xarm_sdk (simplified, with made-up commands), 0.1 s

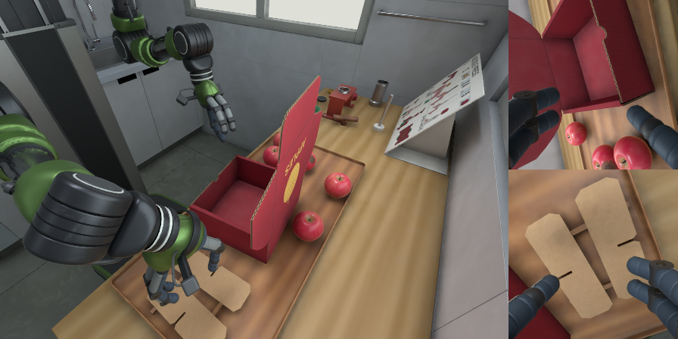R 606 -232 104, 5 0 -100, -46 -89 -2, 61, tips 0 -40 145, 12 38 146, -12 38 146. L 460 100 170, 67 -37 -64, -54 35 -77, 61, tips 0 40 145, 12 -38 146, -12 -38 146. Base. Camera 787 -343 528, -35 66 -67, 88 47 1
right.set_servo_cartesian([606.1, -231.7, 104.2, -178.7, -2.9, -27.6])
right.set_gripper_position(412)
right.move_thumb(0.0, -39.8, 145.3)
right.move_index(11.5, 38.4, 146.4)
right.move_middle(-11.5, 38.4, 146.4)
left.set_servo_cartesian([460.4, 99.7, 170.5, -130.0, 2.1, -120.9])
left.set_gripper_position(410)
left.move_thumb(0.0, 39.7, 145.4)
left.move_index(11.5, -38.3, 146.4)
left.move_middle(-11.5, -38.3, 146.4)
base.move(0.0, 0.0, 0.0)

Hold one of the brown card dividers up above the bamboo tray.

right.set_servo_cartesian([616.2, -255.7, 76.2, -179.6, -1.1, -16.1])
right.set_gripper_position(414)
right.move_thumb(0.0, -39.5, 145.4)
right.move_index(11.5, 39.3, 146.4)
right.move_middle(-11.5, 39.3, 146.4)
left.set_servo_cartesian([460.8, 99.4, 170.0, -130.1, 2.1, -120.9])
left.set_gripper_position(414)
left.move_thumb(0.0, 39.9, 145.4)
left.move_index(11.5, -38.6, 146.4)
left.move_middle(-11.5, -38.6, 146.4)
